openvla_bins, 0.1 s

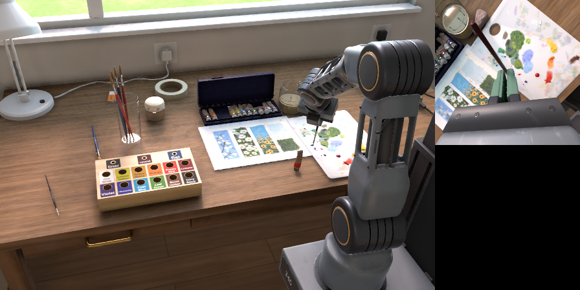R 286 -77 1241, 24 34 91, 90 28 -34, 4. Base. Camera 794, 3 -79 -61

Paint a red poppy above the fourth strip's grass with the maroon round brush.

112 121 137 122 125 130 0 128 128 128
